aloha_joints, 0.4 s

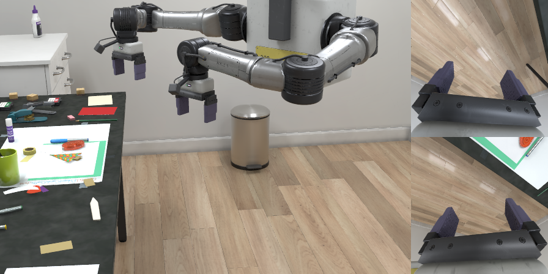R joints 77 81 -68 126 93 -98 45, 380 -395 1029, 0 0 -100, 0 -100 0, 94. L joints 84 14 -84 104 85 -96 89, 448 -27 984, 0 0 -100, 0 -100 0, 94. Torso joints 385. Base. Camera 1568 1083 1485, -68 -65 -34, -69 73 -2
[1.461, 0.252, -1.462, 1.808, 1.486, -1.674, 1.546, 1.00, 1.336, 1.407, -1.191, 2.193, 1.626, -1.714, 0.782, 1.00, 0.385, 0.000, 0.000, 0.000]

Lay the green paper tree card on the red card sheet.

[1.461, 0.255, -1.463, 1.809, 1.486, -1.675, 1.544, 1.00, 1.335, 1.405, -1.191, 2.195, 1.626, -1.712, 0.785, 1.00, 0.385, -0.039, -0.046, 0.065]
